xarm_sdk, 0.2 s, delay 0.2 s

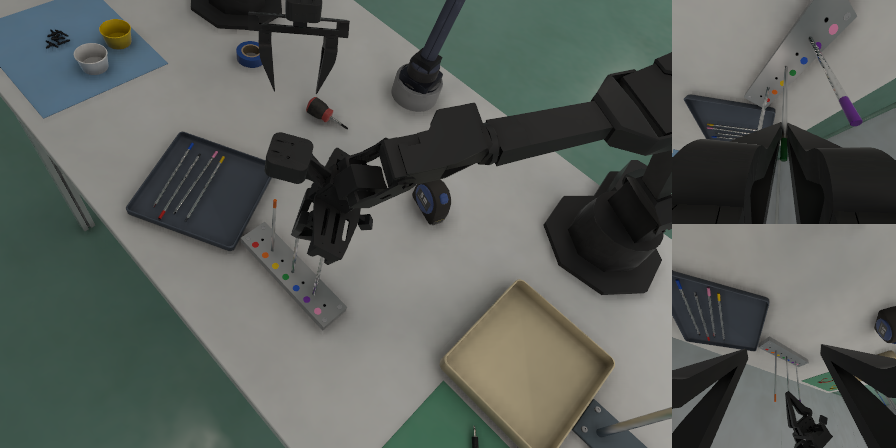R 311 -78 167, 40 37 -84, -68 74 0, 66. L 500 94 140, 24 -42 -88, 87 49 1, 4. Camera 785 295 713, -48 -25 -84, -63 77 14
right.set_servo_cartesian([311.3, -77.9, 167.5, 180.0, 32.6, -137.4])
right.set_gripper_position(848)
left.set_servo_cartesian([499.7, 93.9, 140.2, 179.6, 28.7, 119.0])
left.set_gripper_position(48)

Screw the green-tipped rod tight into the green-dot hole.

right.set_servo_cartesian([311.3, -77.9, 167.4, 180.0, 32.6, -137.4])
left.set_servo_cartesian([498.7, 93.4, 140.2, 180.5, 29.1, 80.1])
left.set_gripper_position(0)
